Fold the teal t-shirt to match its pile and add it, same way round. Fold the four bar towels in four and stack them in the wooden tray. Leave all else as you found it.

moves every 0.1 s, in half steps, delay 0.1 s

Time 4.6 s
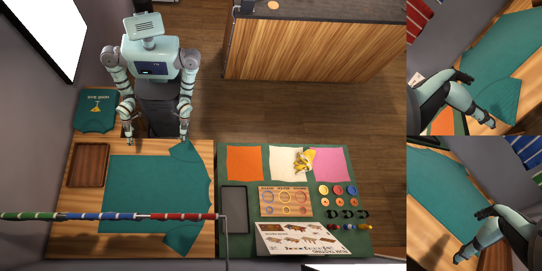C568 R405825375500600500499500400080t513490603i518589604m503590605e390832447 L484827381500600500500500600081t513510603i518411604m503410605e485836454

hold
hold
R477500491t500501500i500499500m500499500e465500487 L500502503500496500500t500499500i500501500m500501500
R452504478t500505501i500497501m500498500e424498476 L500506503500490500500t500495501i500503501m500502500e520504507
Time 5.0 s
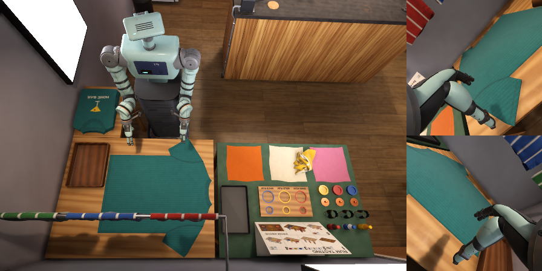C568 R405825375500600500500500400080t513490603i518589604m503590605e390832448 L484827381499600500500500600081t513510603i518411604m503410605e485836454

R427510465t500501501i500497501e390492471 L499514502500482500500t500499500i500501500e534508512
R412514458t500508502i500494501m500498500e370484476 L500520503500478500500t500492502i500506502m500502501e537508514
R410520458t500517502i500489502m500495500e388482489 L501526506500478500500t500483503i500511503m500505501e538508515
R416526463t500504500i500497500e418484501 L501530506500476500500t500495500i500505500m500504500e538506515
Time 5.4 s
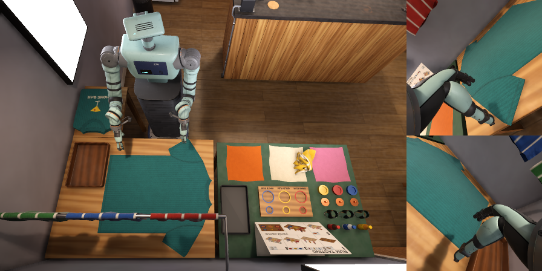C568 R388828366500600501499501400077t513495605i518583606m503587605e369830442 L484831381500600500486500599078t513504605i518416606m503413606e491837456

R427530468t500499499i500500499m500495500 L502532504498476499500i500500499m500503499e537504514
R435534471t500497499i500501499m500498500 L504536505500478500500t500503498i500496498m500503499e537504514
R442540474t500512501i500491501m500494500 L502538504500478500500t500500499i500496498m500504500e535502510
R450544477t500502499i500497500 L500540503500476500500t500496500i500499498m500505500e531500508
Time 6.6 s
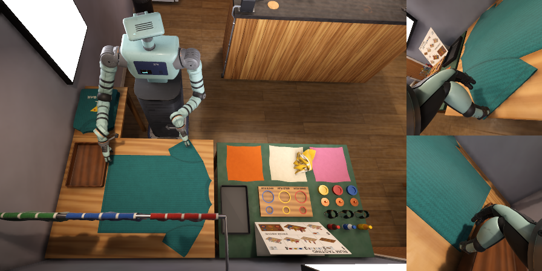C568 R364861354500600500499500400049t513509605i518570605m504572605e349829448 L485862382501600500446500584057t513493604i518421605m504426605e510838463

R500522503 L500518503t500498500m500501500
Lt500501500i500504500
Lt500501500
hold
hold
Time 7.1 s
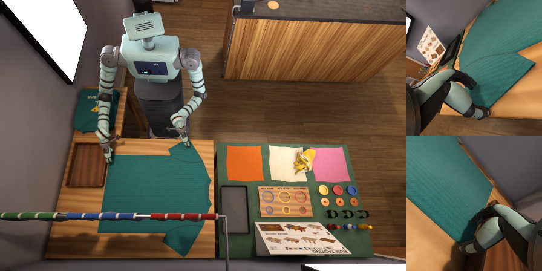C568 R364866354500600500499500400054t513506605i518573606m504573605e350829449 L485866382500600500447500585055t513495604i517427605m504427605e511838464

hold
R502494501 L502494501
R500492503
R500494503
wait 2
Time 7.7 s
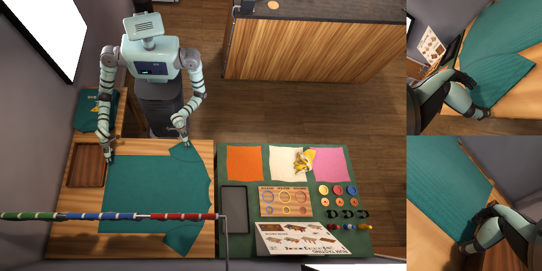C568 R364865354500600500499500400054t513506605i518573606m504573605e350829449 L485865382500600500447500585055t513495604i517427605m504427605e511838464

R502500501 L500500503
R502506501 L500506503
R500510503 L500510503
R500512503 L500514503
R502510501 L502512501e510496497
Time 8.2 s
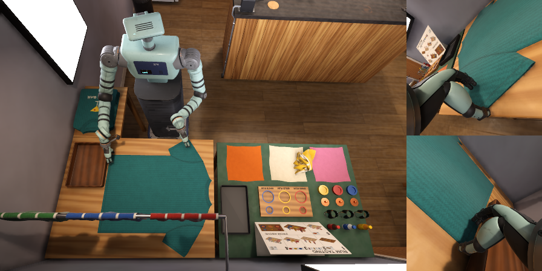C568 R364867354501600500499500400054t513506605i518573606m504573605e350830450 L485867382500600500447500585055t513495604i517427605m504427605e512838464

R502508501 L502508501e508496496
Le504498498
hold
hold
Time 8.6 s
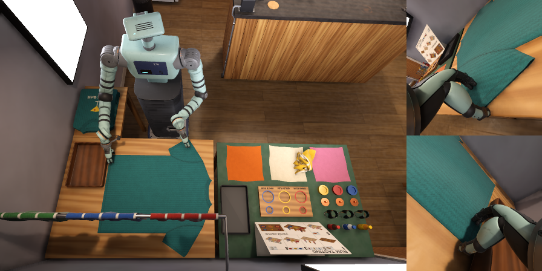C568 R364869354500600500499500400054t513506605i518573606m504573605e350830450 L485869382500600500447500585055t513495604i517427605m504427605e513837464

R500500503497500500500 L499500502498500499500
R500502503 L499504502495500497500
R500504503494500501500 L500504503492500497500
R500504503 L500502503494500498500
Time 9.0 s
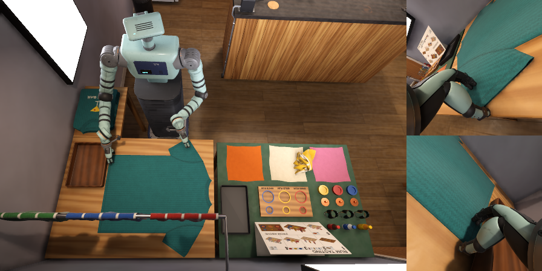C568 R364870354500600498499498400054t513506605i518573606m504573605e350830450 L485870382502600497447503584055t513495604i517427605m504427605e513837464

L500502503
hold
Rt500499500
hold
Rt500502500i500498500m500497500 Lt500497500i500503500m500503500
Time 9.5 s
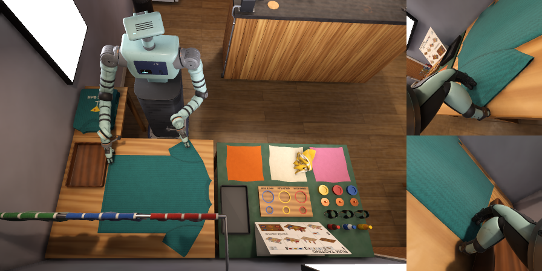C568 R364870354500600497499497400054t513506605i518573606m504573605e350830451 L485870382502600496447505584055t513495604i517427605m504427605e514837465

Rt500504500i500496500m500495500 Lt500496500m500501500
Lt501485499i500509500m500505499
Rt500503500i500499500m500499500 Lt502473496i500516498m500509499
Rt501514498i500492499m500496499 Lt502466492i500521496m500512498
Rt501525496i499485498m500492499 L502502501t499507501i500495501m500499501
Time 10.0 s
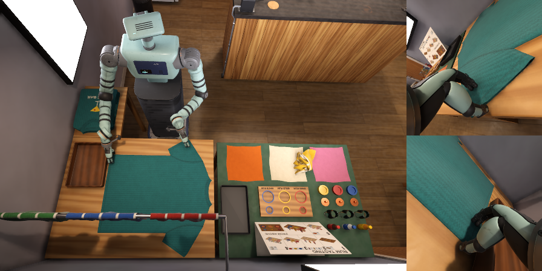C568 R364870354500600497499497400050t513508605i518570606m504570605e350830451 L484870382502600496447504584036t513483604i517437605m504433605e514837465

Rt502529493i499481496m500489498 Lt498520503i500486502m500494501
Rt499490501i500506501m500502501 Lt499521504i500482502m500492502
Rt499481503i501514502m500507502 Lt499515501i501488500
Ri501517502m500508502 Lt500514501i500497500m500499500
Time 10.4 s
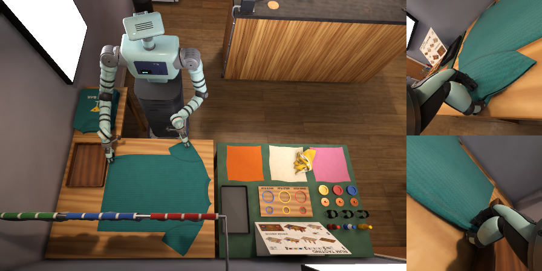C568 R364871354500600497499497400017t514529601i517557604m504562604e350830451 L485870382502600496447505584038t513482604i517431606m504432605e514837465

Ri501511500m500505501 Lt500513500i500503500m500501500
Lt500512500i500505500
Rt500503500i500501500m500498500 Lt500501501i500501500m500503500
Rt500504500i500497500m500495500 Lt500496501i500504500m500505500
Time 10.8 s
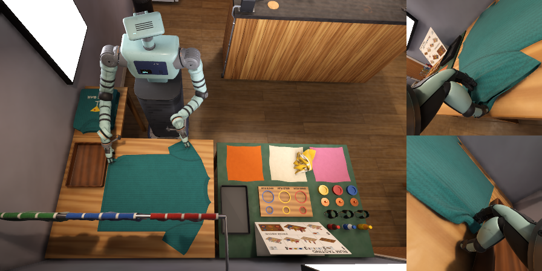C568 R364870355500600497499497400048t513511604i518573606m504570606e350830451 L485870382502600496447505584047t513490604i518430606m504431605e514837465

R499500502500500500500i500491500m500495500 Lt500495500i500505500m500504500
Ri500496500m500495500
Ri500495500 Lt501494499i500503499m500502499
Rt500503500i500498500 Lt502481497i500511498m500507498
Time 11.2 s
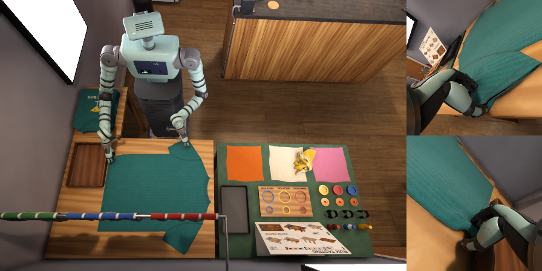C568 R364870355500600496499496400040t513514604i518567606m504566606e350830451 L484870382502600496447504584041t512489605i518434606m504436605e514837465

Rt500510499i500494499m500496499 Lt503471492i499517496m500511497
Rt501521496i499488498m500493498 Lt503470490i499519495m500512497
Rt503530490i499481495m500489497 Lt502480492i500514496m500510498
Rt503526490i499482495m500488497 L500498503498500499500t500495499i500506499m500506500
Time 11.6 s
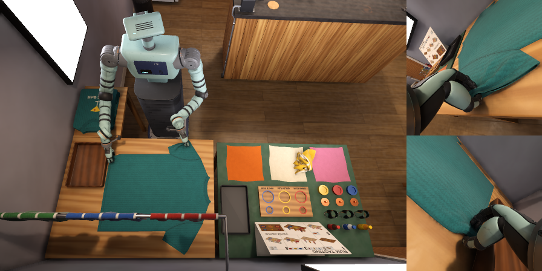C568 R364871354500600497499497400018t514528603i517558604m504560604e350830451 L485871382502600496447505584000t515462598i517450602m504448602e514837465

Rt501512495i500490497 Lt499501502i500503500m500502501
Rt499500501i500496500m500497500 L500498503t499504503i500501501m500501502
Rt500502500i500495499m500497500 Lt499504502
Ri500494499m500496500 Lt499505502i500500501m500499501
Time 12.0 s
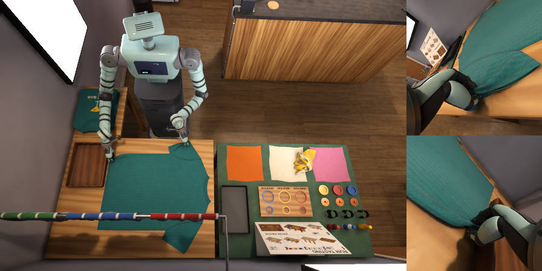C568 R364871354500600497499497400002t514538600i517551603m504553603e350830452 L485870382503600495447506584001t514464601i517450603m504451604e514837465

Rt500506498i500492498m500495499 Lt499507503i500497501m500499501
Rt501516493i500486495m500492498 Lt499503502i500498501
Rt502518491i500485494m500491497 Lt501492497i500505498m500503499
R502498501t502518491i499484494m500491497 Lt502482492i500512495m500507497
Rt501519490i498483493m500490496 Lt502479490i500514494m500508497
Lt502480489i499514494m500507497
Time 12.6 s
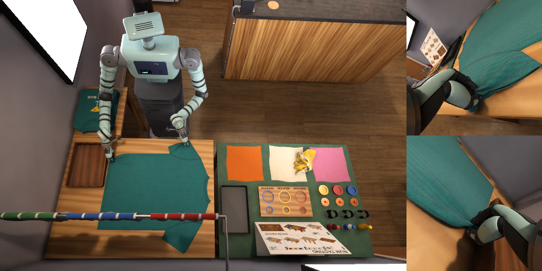C568 R364871354500600497499497400000t515538601i518551604m503551604e350830451 L485870382503600495447506584000t514464601i518452603m504453603e514837465

Rt502520489i501482492m501490496 Lt502479489i499515494
Lt503478488i499516493m501507497
hold
Li495514494m500508497
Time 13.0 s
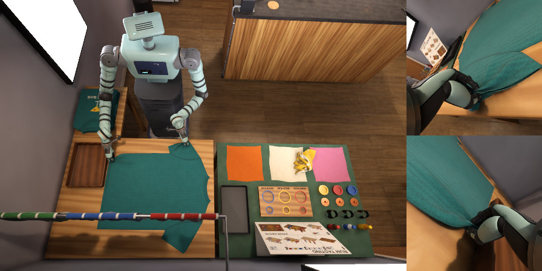C568 R364870354500600497499497400000t516538601i521550604m504549605e350830451 L485870382503600495447506584000t514462601i522454603m504454603e514837465

Lt502479489i493512495m500508497
Rt499521489i494483493 Lt502478488
Li496515493m501508497
Ri497482492m500490496
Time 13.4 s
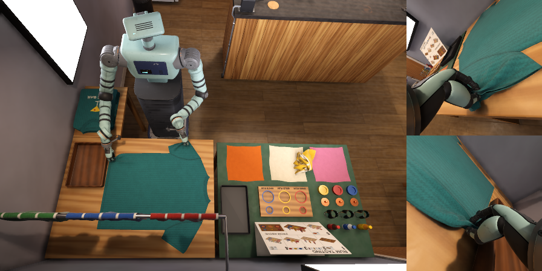C568 R364870354500600497499497400000t517538601i520550605m504549605e350830451 L485870382503600495447506584000t513462601i520454604m504455604e514837465

Rt502521488i502481491 Lt504478487m500509496
Li498516492
Rt502522488
Rm501491495 Lt505477487
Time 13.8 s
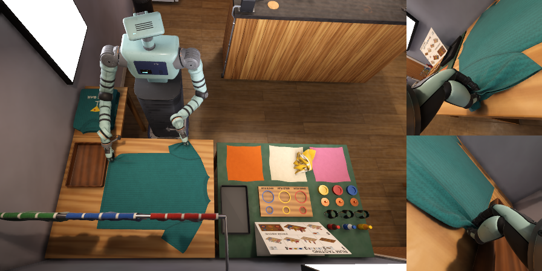C568 R364870354500600497499497400000t516538601i517550605m503548605e350830451 L485870382503600495447506584000t512462602i518454604m503455604e514837465

hold
Rm500490495
hold
R502496504 L502498504
R502488511 L502492511
R503480520 L502484521i500517492
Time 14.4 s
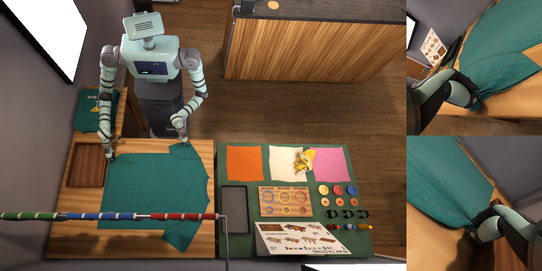C568 R364870355500600497499497400000t517538602i518550605m503548605e350830452 L485870382503600495447506584000t512462602i517454604m502455604e514837465

R506474529i498480491 L501480530
R506478536 L502482536
R505484538 L501490537502504501500
R502490538 L499496539e514500525
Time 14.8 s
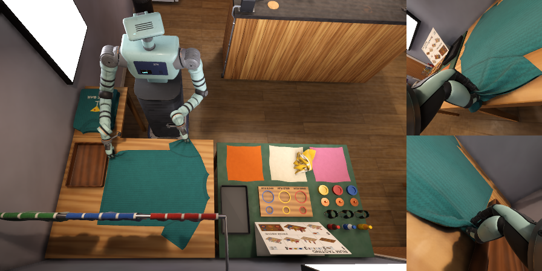C568 R365866360500600496499496400000t518538602i520550605m503548605e349832457 L485867388503600495447506584000t512462602i515454604m502455604e514838470

R502492538t499523487 L502496538503504500500
R504492540503500500500 L504496540503506500500
R504494540 L503496541502506501500
R503494541 L503496541502504501500
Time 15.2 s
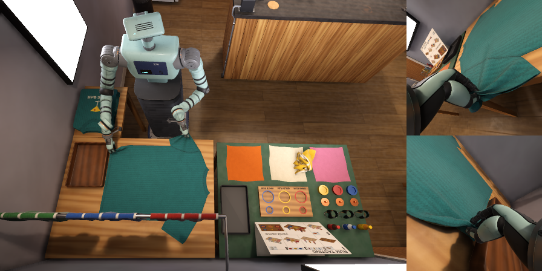C568 R365865368500600497499497400000t518538602i520550605m503548605e349834464 L485867396502600497450504587000t512462602i515454604m502455604e517838477

R503494544 L503498544502504501500
R503496544503500500500 L503498544502504501500
R503496544 L503498544502504501500e521490532
R502496546 L505498545502506501500
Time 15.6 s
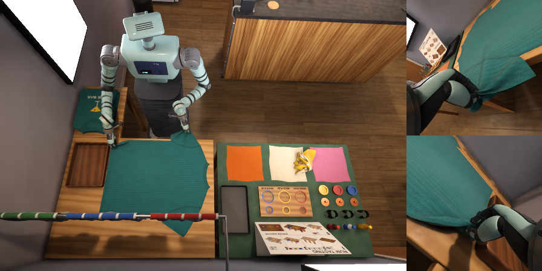C568 R366864378500600498499498400000t518538602i520550605m503548605e348835472 L486866405501600498453503588000t512461602i515454604m502455604e520837485

R501496547 L505496548503506500500
R502496548502500501500 L504498550503504500500
R501496550 L504498550502504501500
R500496544 L505498545503504502500
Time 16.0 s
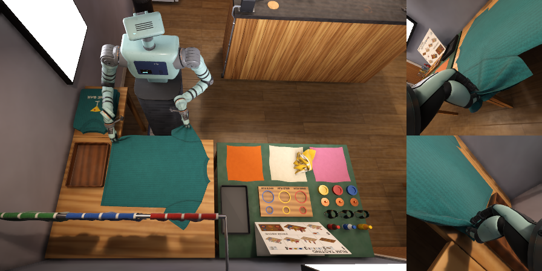C568 R366864388500600499499499400000t518538602i520550605m503548605e348835481 L486866416501600499456501590000t512461602i515454604m502455604e524834493

R500498534503500500500 L505498535e520486524
R502498521 L502498521502502501500e516490512
R501498508 L501498508
hold
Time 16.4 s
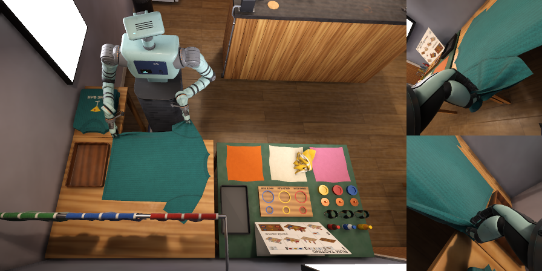C568 R366864396500600500499500400000t518538602i520550605m503548605e348835488 L487866423500600500458500591000t512461602i515454604m502455604e528831499

hold
hold
hold
hold
R500498500
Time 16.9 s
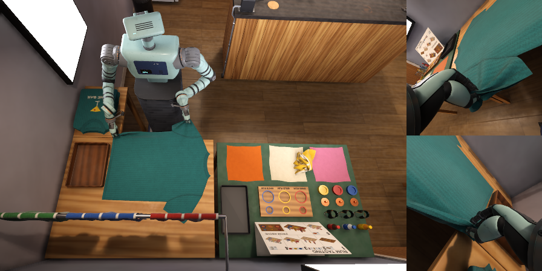C568 R366864396500600500499500400000t518538602i520550605m503548605e348835488 L487866423500600500459500591000t512461602i515454604m502455604e528831499

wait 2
R501496498503500500500 L501488496502504501500
R501492496507500500500 L501476488504508501500
R500488490513500499500 L501464478506510502500
R499484484516500499500 L500458473509512504500
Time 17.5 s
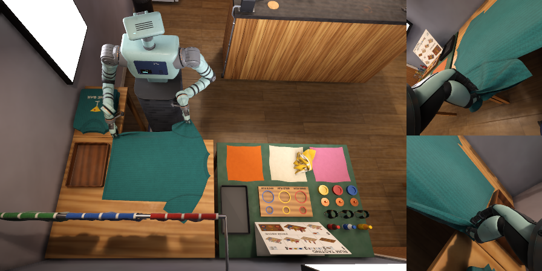C568 R366863395500600504499504400000t518538602i520550605m503548605e348835486 L487863422499600503462497593000t512461602i515454604m502455604e528832498

R500484483516500499500 L501456471510514503500
R500486483516500502500 L501456471510514503500
R500488483517500500500 L499458470510514503500e476516454
R499488480517500500500 L499462470510514503500e477514449
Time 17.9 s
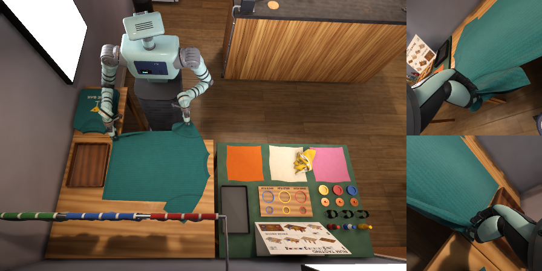C568 R366860391500599517499517401000t518538602i520550605m503547605e348835476 L487854415497599511472489595000t512461602i515454604m502455604e523835490

R501490478517500500500 L500466468509516501500
R502492477519500501500 L500466468507518500500
R500492476520500499500 L500466468507518500500
R499492474520500499500 L499470467509518501500
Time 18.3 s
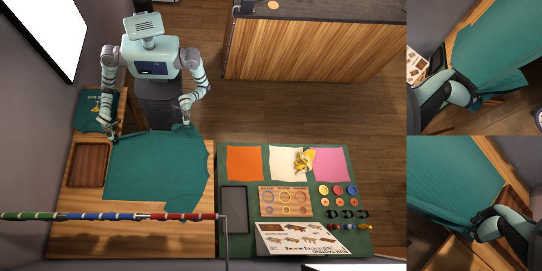C568 R366859387500595531499531405000t518538602i520550605m503547605e350834465 L487847408498598518485482597000t512461602i515454604m502455604e518838479

R500494473519500501500 L499472467509518501500i501518491
R501494471517500500500 L500472468507516500500
R500494476513500499500 L499478474504514501500e494494454
R499496484510500500500 L500486483504510501500t504477487e511492464
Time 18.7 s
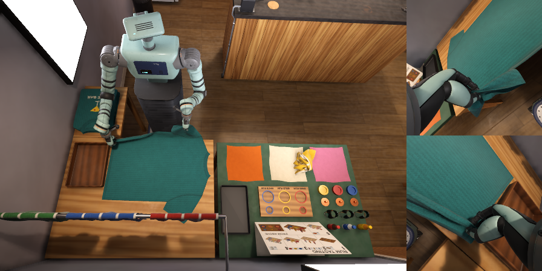C568 R366858381501590544499544410000t518538602i520550605m503547605e352831452 L487841401500597524498476597000t513461602i518454605m503456604e511838467

R502496494 L501490491m501509496e509494480
hold
hold
L499498504t503477487
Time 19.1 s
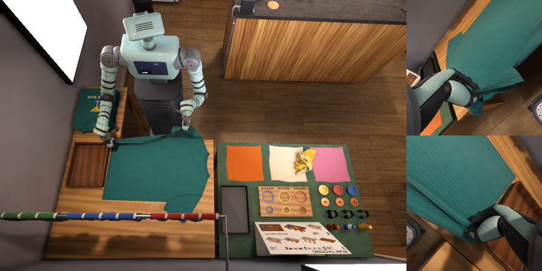C568 R366858379501588547499547412000t518538602i520550605m503547605e353830448 L487840399500597526501474597000t513461602i518454605m502457604e513837462

R499498502
Li498519491
Lm503508496
L500498503t504476486
Lm502509495
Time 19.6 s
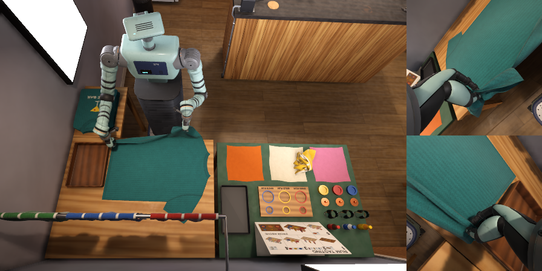C568 R366858379501588547499547412000t518538602i520550605m503547605e353830448 L487840399500597526501474597000t513461602i518453605m502457604e513837462

L500498503t503476486
hold
Li498520490
hold
R500498503
R501498506 B502500500
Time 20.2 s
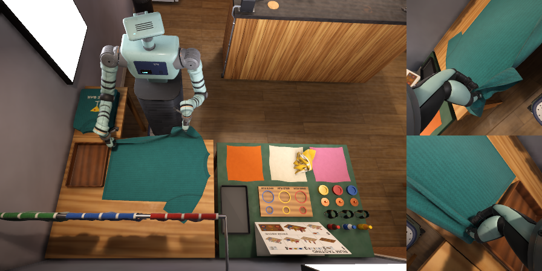C568 R366858379501588547499547412000t518538602i520550605m503547605e353830448 L487840399500597526501474597000t515461602i519453605m506456605e513837463

R500496510 B504500500
R500498510 B505500500
R502498511 B506500500
R501496516 B507500499
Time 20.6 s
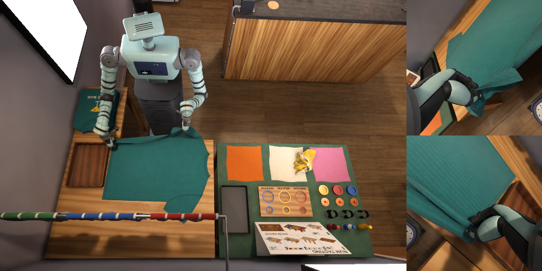C568 R366858379501589547499547411000t518538602i520550605m503547605e353831448 L487840398500597526501474597000t515461602i519453605m506456605e513837461

R501496520 B508500499
R499498522 B509500500
R501498523 B510500500
R501498523 B512500499
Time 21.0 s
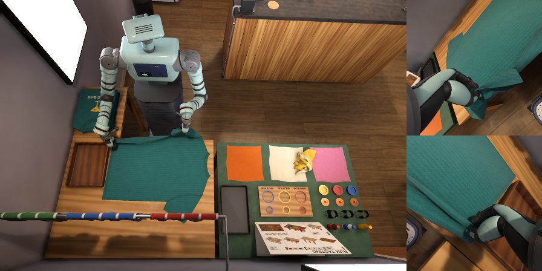C568 R366858380501589546499546411000t518538602i520550605m503547605e353832448 L487840395500597526501474597000t515461602i519453605m506456605e513837457

R501498526 B513500499
R501498526 B513500499
R501496530 B514500500
R501496533 B515500500
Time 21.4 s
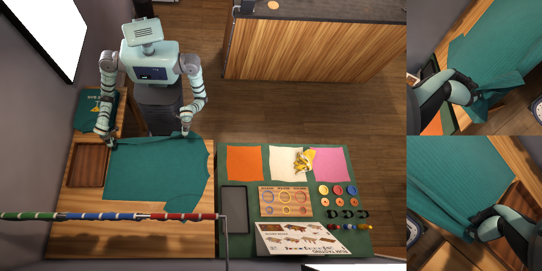C568 R366858379501589546499546411000t518538602i520550605m503547605e352833447 L486840389500597526501474597000t515461602i519453605m506456605e513837452

R501498533 B515500499
R501498533 B515499499
R501496533 B516499499
R500498534 B517500499
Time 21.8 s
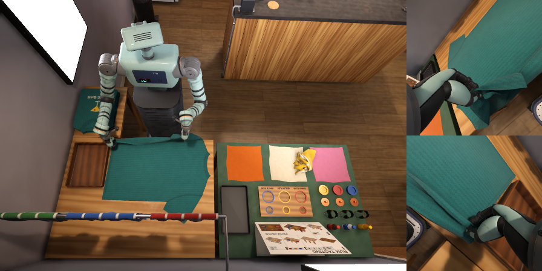C568 R366858380501589546498546411000t518538602i520550605m503547605e352835447 L486840382500597526501474597000t515461602i519453605m506456605e513837445

R501498533 B517500499
R503496534502498501500 B516500499
R502498536 B516500499
R502498536 B517500499
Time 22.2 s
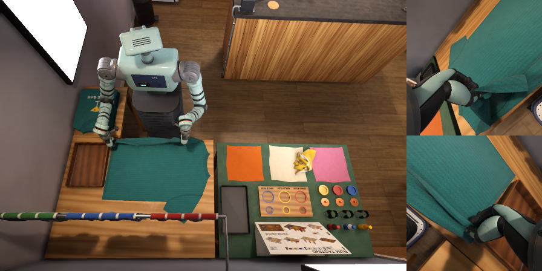C568 R366858380501588547499547412000t518538602i520550605m503547605e351836446 L486840374501597526501474597000t515461602i519453605m506456605e512837437

R503498534e506504529 B516500500
R502498531501500498500e506504529 B516500500
R502496531e502502528 B515500499
R501498530e500502527 B515500499
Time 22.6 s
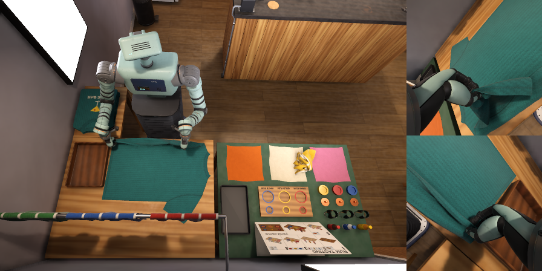C568 R366858380501588547499547412000t518538602i520550605m503547605e351837446 L485840367501597526502474597000t515461602i519453605m506456605e512837430

R501498530 B514500499
R502498528 B513500499
R500498527 B512500499
R500496524 B512500500
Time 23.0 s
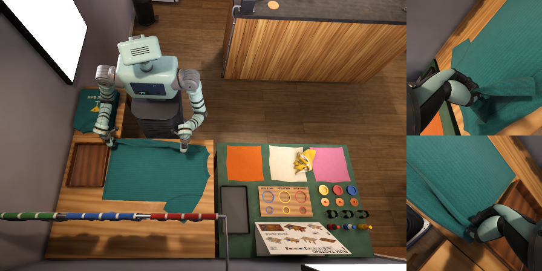C568 R366858380501588547499547412000t518538602i520550605m503547605e351837446 L485840361501597526502474597000t515461602i519453605m506456605e512837424

R501496523 B511500500
R502498518 B509500500
R502498518 B508500499
R502498518 B507500499
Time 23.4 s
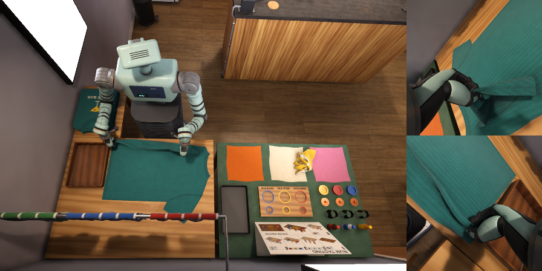C568 R366858380501588547499547412000t518538602i520550605m503547605e351837446 L485840356501597526502474597000t515461602i519453605m506456605e512837419

R501498513 B506500500
R500498510 B505500500
R500498507 B503500500
R501498506 B502500500
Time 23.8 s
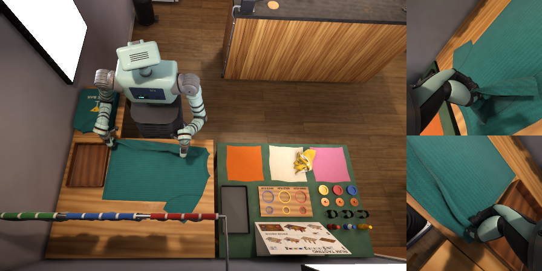C568 R366858380501588547498547412000t518538602i520550605m503547605e351836446 L485840353501597526502474597000t515461602i519453605m506456605e512837416

R501496506
hold
hold
hold
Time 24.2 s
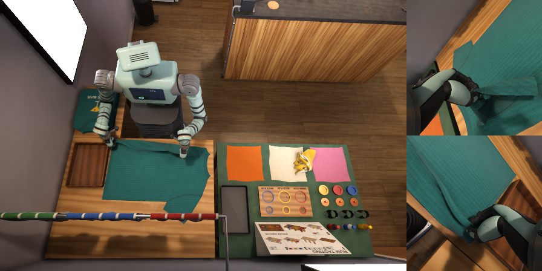C568 R366858380501588547498547412000t518538602i520550605m503547605e351836446 L485840353501597526502474597000t515461602i519453605m506456605e512837415

hold
R500498497502500501500 L501502496503504500500
R500498493503500500500 L501508491506508499500
R502500487506500499500e487498476 L502516484508512499500
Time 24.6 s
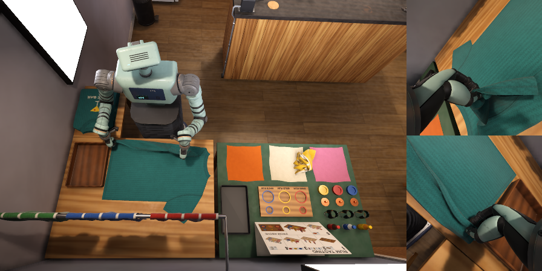C568 R366858380501588548498548412000t518538602i520550605m503547605e351836445 L485841352502596527504473596000t515461602i519453605m506456605e512837415

R500502483507500500500e479496468 L501520478510516500500
R500502483507498500500e476494468 L502522477511518498500
R500502483507498500500e476490468 L501524478511516498500
R499504484508500499500e476488468 L499526480510516500500
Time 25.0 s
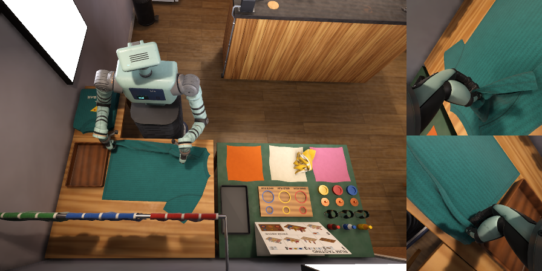C568 R366859376500585553499553415000t518538602i520550605m503547605e347835439 L485846347507594535515465592000t515461602i519453605m507456605e514835410

R500504486508500499500e476490471 L501526481511518498500
R501506488507500500500e480490473 L501526481511518498500
R500506486507500500500e481490474 L501528481510518497500
R499508487507500500500e484490474 L501530481508518496500
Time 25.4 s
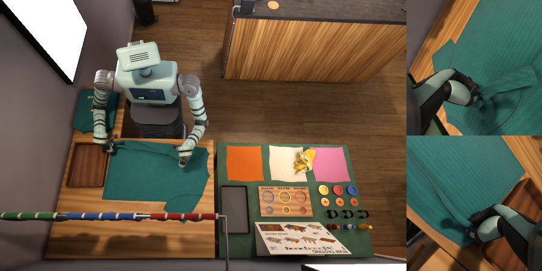C568 R366861373501581558499558419000t518538602i520550605m503547605e342833433 L485853343513590542526456586000t515461602i519453605m507456605e514833405

R501510488506500499500e486492478 L501532481507518497500
R501510488506500499500e488492479 L501532481508518499500
R500510490506500499500e491492479 L500532483510516497500
R500508493506500499500 L499526487505514496500
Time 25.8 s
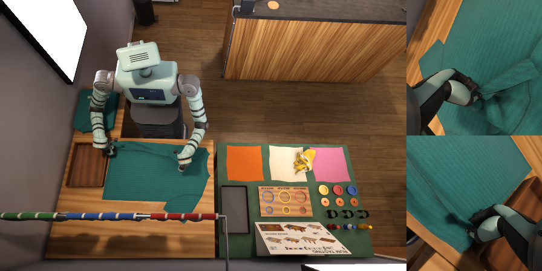C568 R365864370501578562499562422000t518538602i520550605m503547605e338831428 L485861338521586546537450578000t515461602i519453605m507456605e514832401

R501506496 L500518493504510498500
R501502498 L501508498
L502500501500502500500
hold
